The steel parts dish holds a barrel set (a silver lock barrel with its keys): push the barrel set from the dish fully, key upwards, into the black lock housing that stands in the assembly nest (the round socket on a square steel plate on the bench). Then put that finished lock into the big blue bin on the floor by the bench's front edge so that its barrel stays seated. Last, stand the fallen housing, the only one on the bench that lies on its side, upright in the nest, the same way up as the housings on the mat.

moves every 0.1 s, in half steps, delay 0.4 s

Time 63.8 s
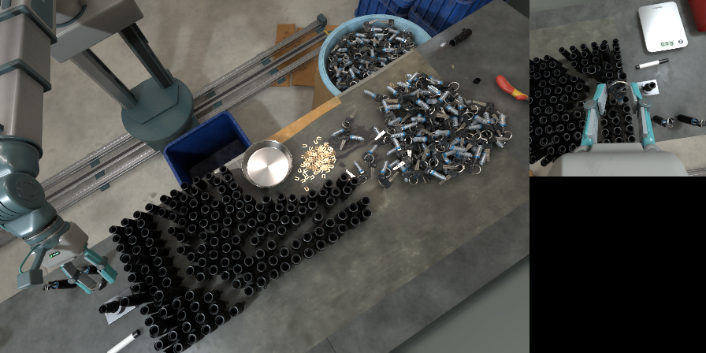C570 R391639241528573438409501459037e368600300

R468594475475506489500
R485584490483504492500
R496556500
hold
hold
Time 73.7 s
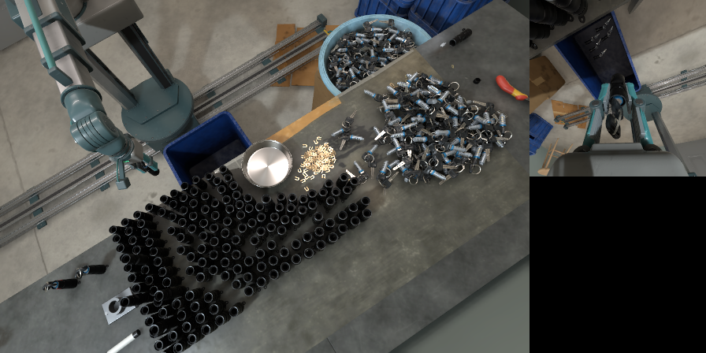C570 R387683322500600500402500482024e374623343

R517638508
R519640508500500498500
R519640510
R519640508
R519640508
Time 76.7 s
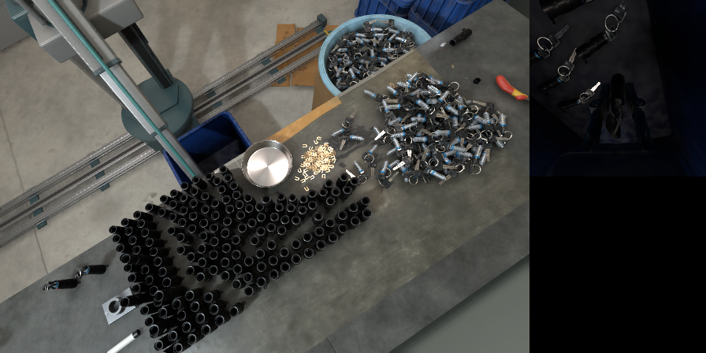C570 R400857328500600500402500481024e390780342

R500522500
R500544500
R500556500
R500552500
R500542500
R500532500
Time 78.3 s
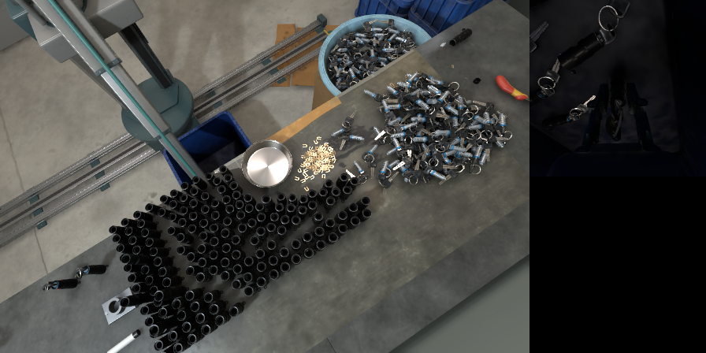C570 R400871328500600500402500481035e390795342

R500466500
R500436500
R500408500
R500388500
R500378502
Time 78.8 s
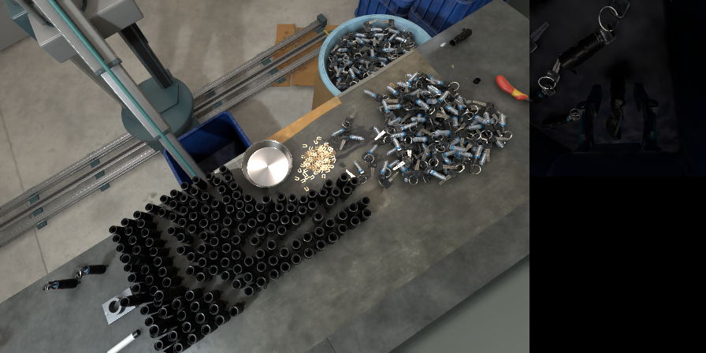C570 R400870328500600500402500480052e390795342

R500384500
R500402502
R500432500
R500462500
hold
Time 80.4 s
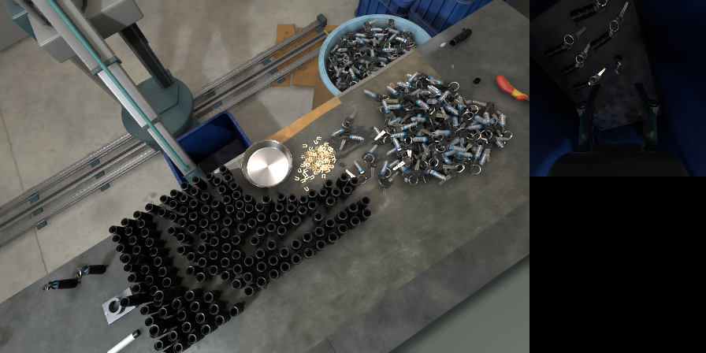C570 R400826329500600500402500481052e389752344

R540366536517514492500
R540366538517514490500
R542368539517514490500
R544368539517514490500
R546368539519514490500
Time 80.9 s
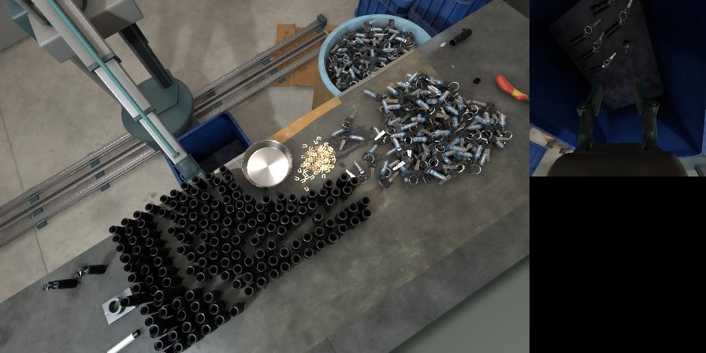C570 R406797334505600507401505487052e391726346

R546368541519516490500
R546368541519516490500
R546370543519516490500
R546370541519516490500
R548370541519516490500
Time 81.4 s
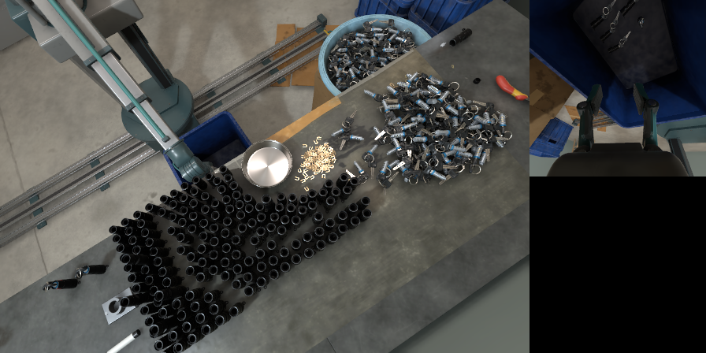C570 R415769342513597519401513499052e394702348

R548368541519514488500
R548368541519514488500
R548368541519516488500
R548370541519516490500
R550370541519516490500
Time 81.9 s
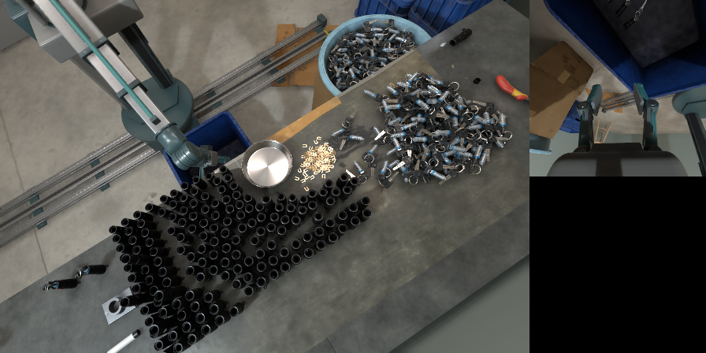C570 R425742350522593529403519512052e397680351

R554372542519516490500
R560374540521516488500
R568378539521516488500
R578384538521518488500
R589392537521518488500
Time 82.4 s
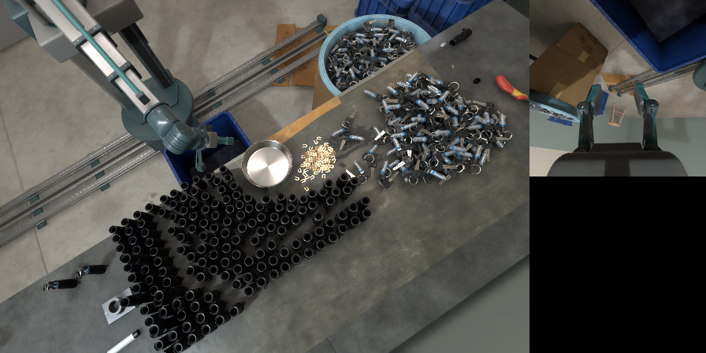C570 R435714359533587538406524526052e400659355

R599400536524518486500
R609410531524518486500
R620420530524518486500
R628432527521518488500
R634446526521518488500
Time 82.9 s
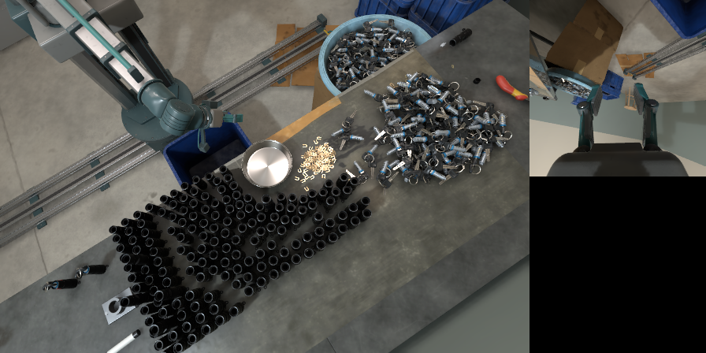C570 R449689367544578545412526540052e406641359

R639460520521518488500
R641474519519518488500
R643488515519516488500
R643498513517516488500
R646506509517514490500
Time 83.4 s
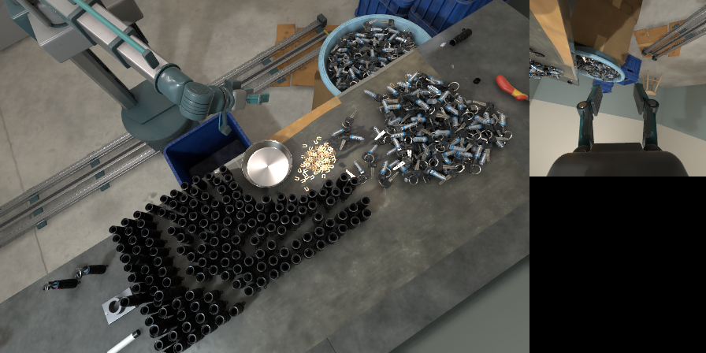C570 R474673373556566550421526555052e423633361

R644512507515514490500
R644514505515514491500
R644516505515514491500
R644518507515514491500
R644518505515514490500
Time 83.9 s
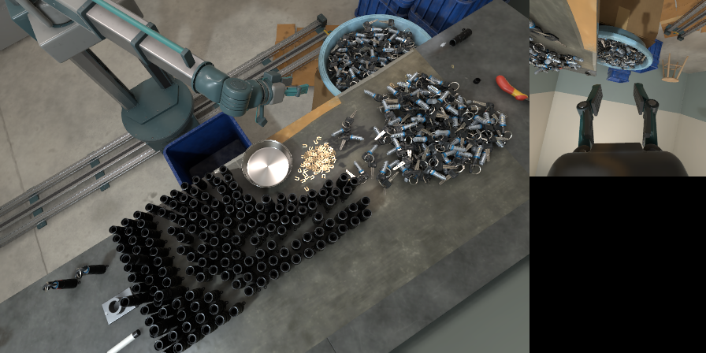C570 R503670376567554551430524567052e445637362

R644518507515514490500
R640516504515514491500
R622514505513512493500
R598512504511510493500
R560508502
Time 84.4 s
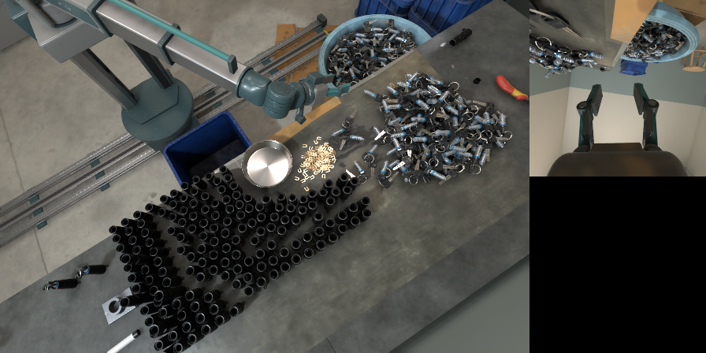C570 R534673378575544550438520576052e470645362

hold
hold
hold
hold
hold
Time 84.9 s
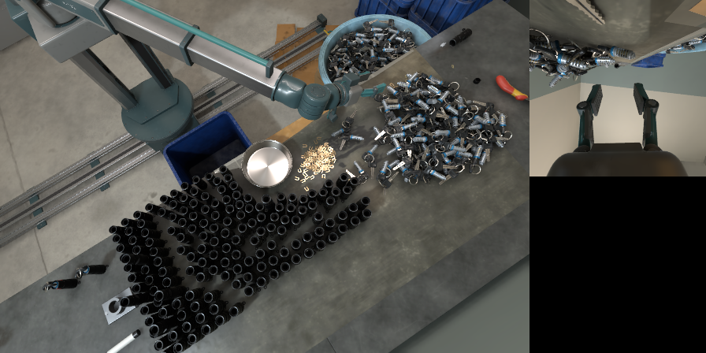C570 R558676378581536547445516582052e490652363

B500506500
B500516500
B500529500
B500540500
B500549500
B500556499
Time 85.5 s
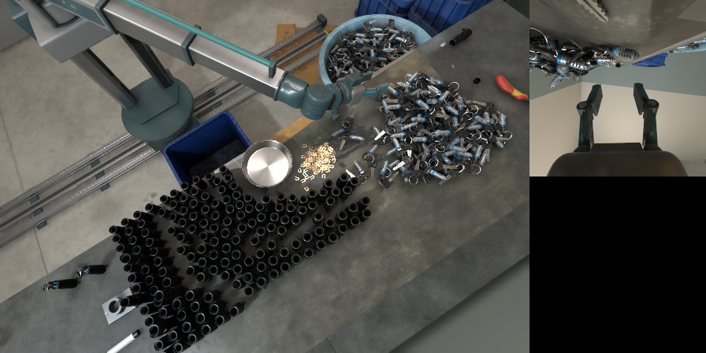C570 R559675379581535547446516582052e491652364

B500562499
B499565500
R502500500 B499567500
B500566500
B500563499
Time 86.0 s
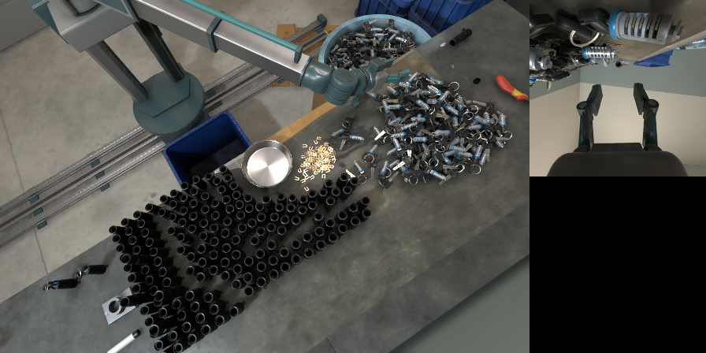C570 R578676390581535547446516582052e510652375

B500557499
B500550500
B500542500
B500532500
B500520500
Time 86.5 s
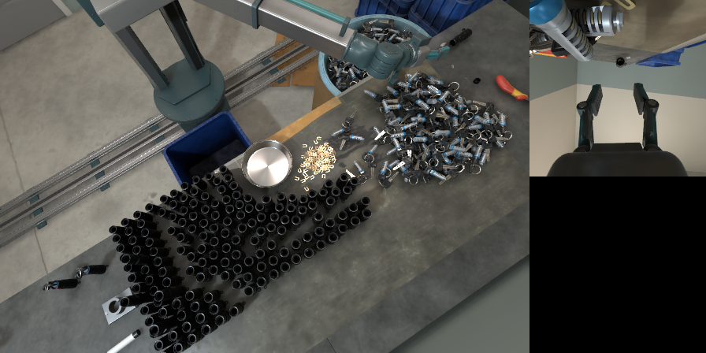C570 R608676408581536547446516582052e540652393

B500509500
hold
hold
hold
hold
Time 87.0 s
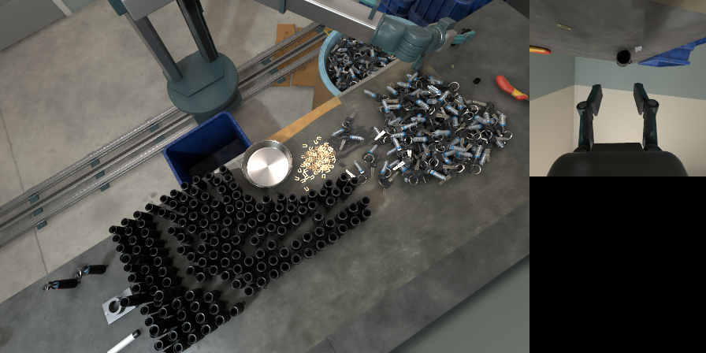C570 R626676418581536546446516582052e557652403

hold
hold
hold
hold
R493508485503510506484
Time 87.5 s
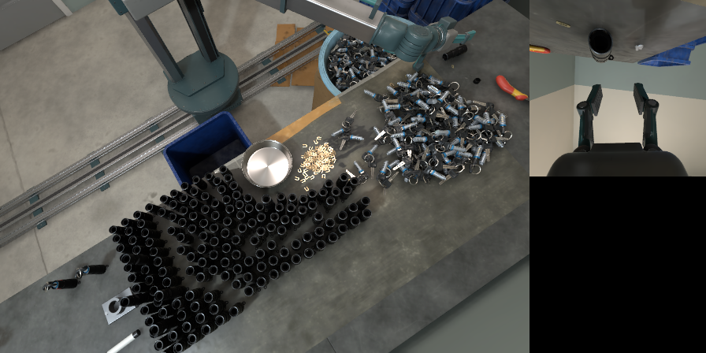C570 R625676418581535547446516582052e557652403

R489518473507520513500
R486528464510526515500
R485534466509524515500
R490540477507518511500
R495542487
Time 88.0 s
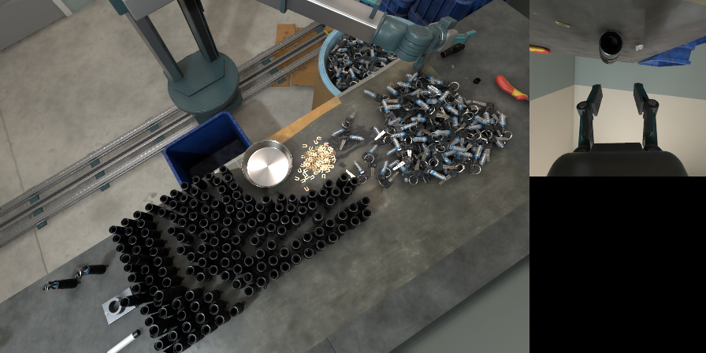C570 R626676418581535546446516583052e557652404

R498544496
R500542498500502502500
R500530500
R500516500
hold
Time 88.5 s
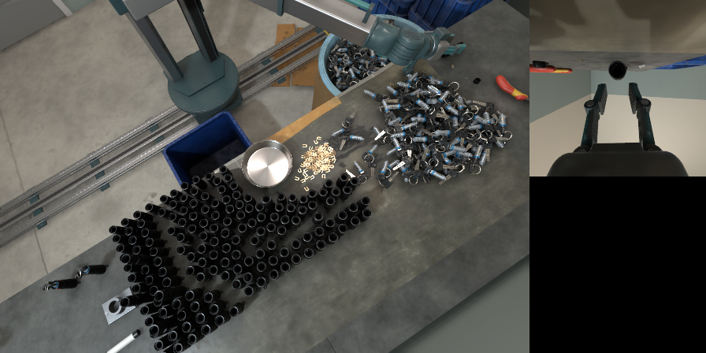C570 R623683412584541536458506591036e553656404

hold
R500500500500500500464
hold
R500500500
hold
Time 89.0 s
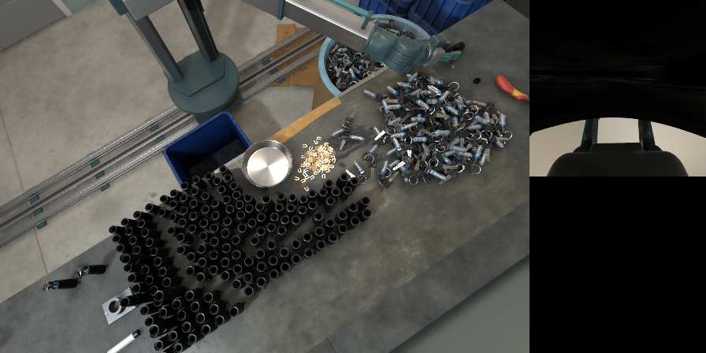C570 R623689412584542535459506591036e553660404

hold
hold
R500484500
R500458500
R500430500
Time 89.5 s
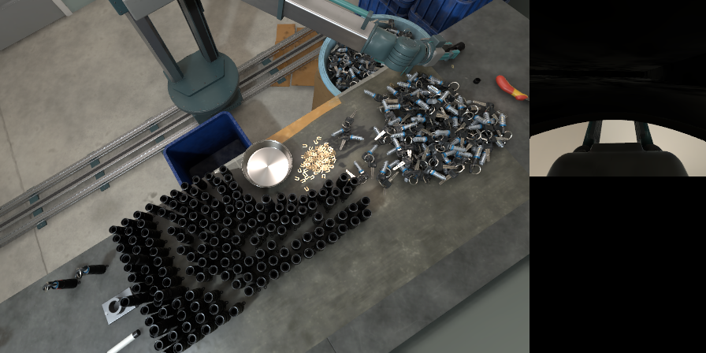C570 R623689412584542535459506591024e553660404

R500414500
R500426500
R500454500
hold
R500496500
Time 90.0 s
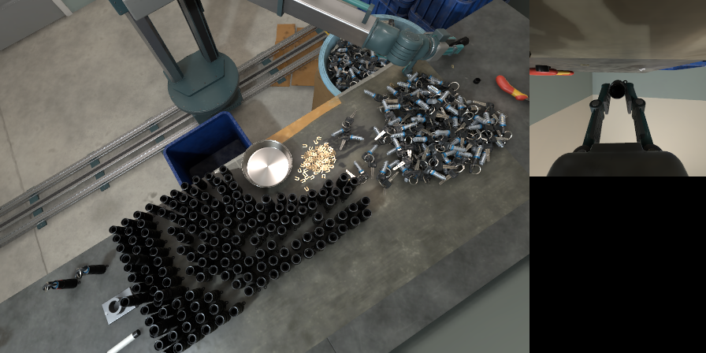C570 R623681412584542535459506591024e553656404

hold
hold
hold
B500499500
B500496500
B500490500
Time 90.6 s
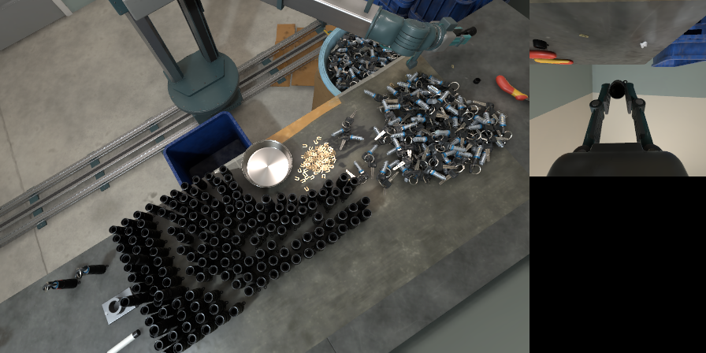C570 R623674412584542535459506591024e553647404

B500482500
B500474500
B500468500
B500461500
B500455500
B500449500
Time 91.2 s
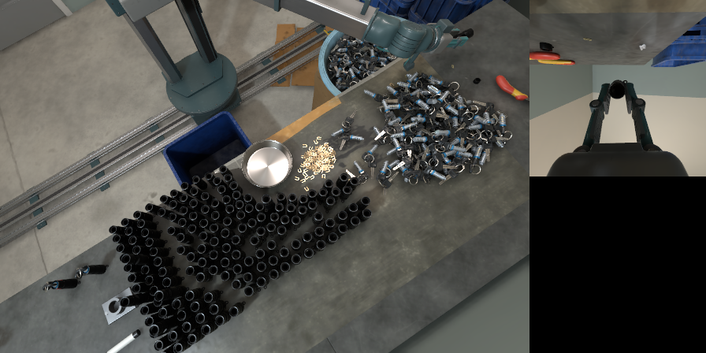C570 R620674410584542535459506591024e550647402

B501444500
B501440500
B500436500
B500433501
B500430501
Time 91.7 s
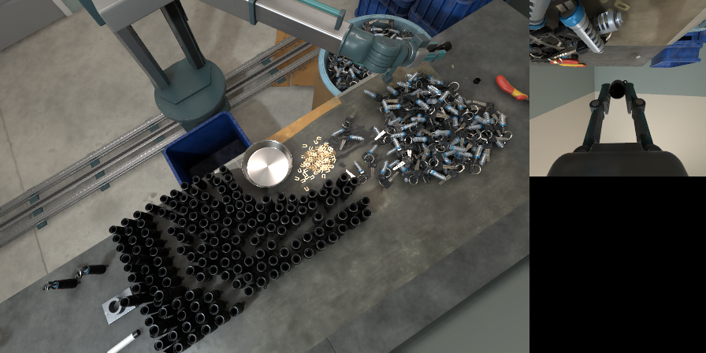C570 R601674399584542535459506591024e531647390

B500428500
B501427500
B501427500
B500427500
B500428500
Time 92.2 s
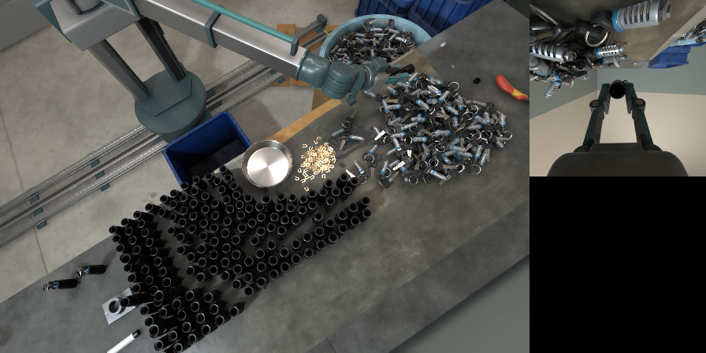C570 R575674383584542535459506591024e502647373

B500430500
B500433500
B500436500
B500440501
B501445501
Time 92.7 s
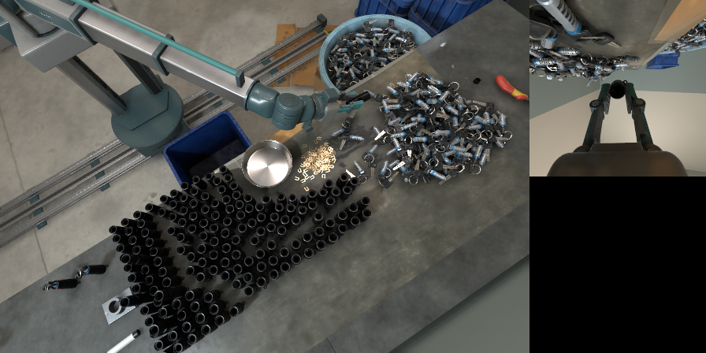C570 R538673360584541535459506591024e469647352

B501451500
B500457500
B500463500
B500469500
B500476500
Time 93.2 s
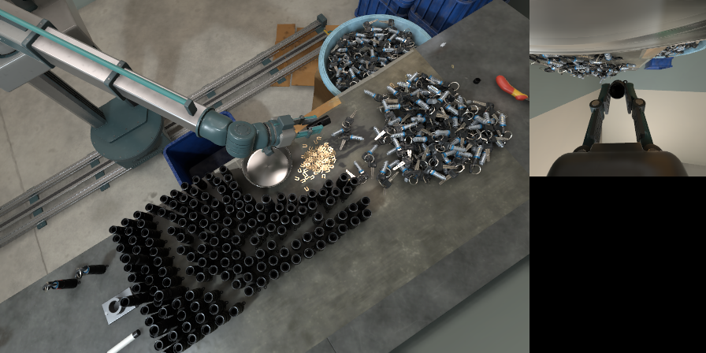C570 R510673343584541535459506591024e440647335

B500483500
B500491500
hold
hold
hold
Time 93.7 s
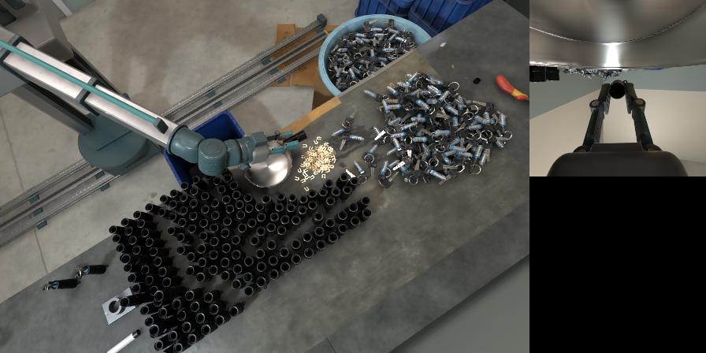C570 R494674333584541535459506591024e424647325

hold
hold
hold
R489492489492496499500
R476484477484490496500
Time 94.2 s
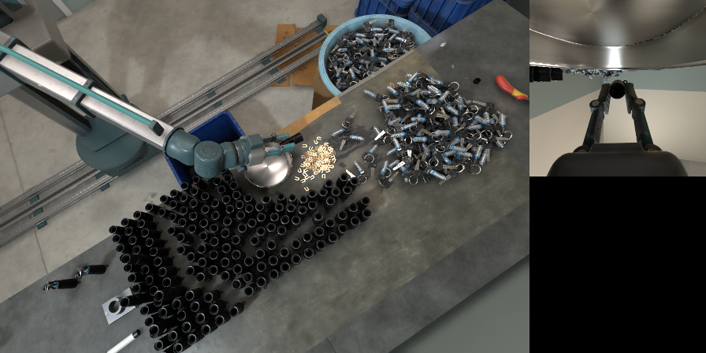C570 R492674332584542535459506591024e422647324

R460472462475484493500
R451466453467478493500
R445462446463474492500
R443462446461474490500
R447464448461472490500
R449464452461472490500
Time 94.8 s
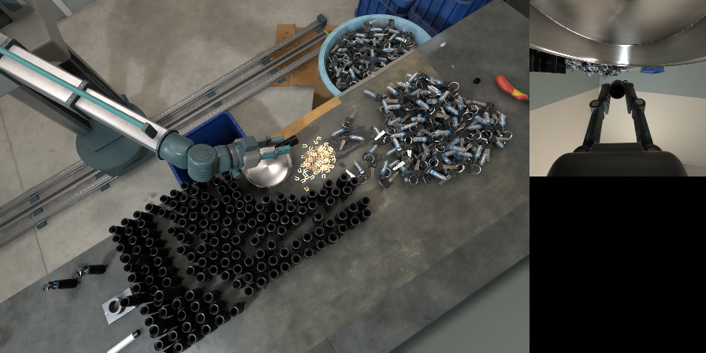C570 R488671328583543536454515587024e420645321

R452468455461472490500
R454470457461472490500
R456470459463470490500
R458470459463470490500
R458472459463470490500
